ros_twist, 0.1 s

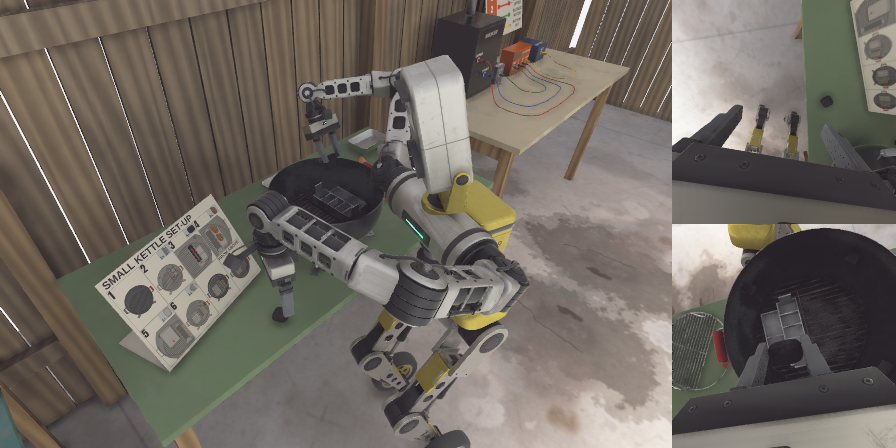R 121 -473 1053, -17 44 -88, 95 32 -2, 44. L 465 33 1093, 0 0 -100, 0 -100 0, 110. Base. Camera 600 628 1773, -31 -70 -64, -91 41 0

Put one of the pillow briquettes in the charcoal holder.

right_twist: {linear: {x: -0.031, y: 0.142, z: -0.114}, angular: {x: 0.46, y: 0.18, z: 0.00}}
right_gripper: {position: 0.034}
left_twist: {linear: {x: 0.000, y: 0.000, z: 0.000}, angular: {x: 0.00, y: 0.00, z: 0.00}}
left_gripper: {position: 0.110}
cmd_vel: {linear: {x: 0.000, y: 0.000}, angular: {z: 0.00}}
